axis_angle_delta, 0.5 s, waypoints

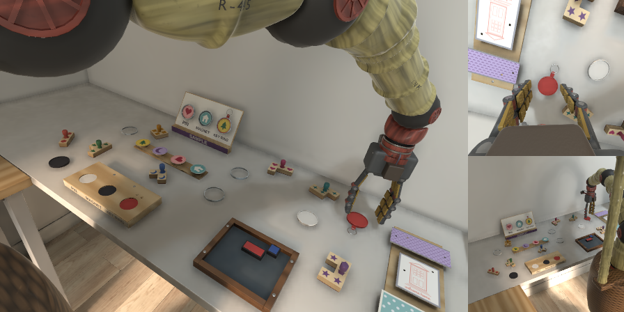R 782 -302 850, -1 0 -100, -38 93 0, 66. Base. Camera 145 -280 1312, 72 43 -55, 57 -82 10

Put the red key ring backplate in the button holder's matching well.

position: 0.0 0.0 -0.7; rotation: -0.05 -0.15 -0.99 5.4
base: 0.0 0.0 0.0
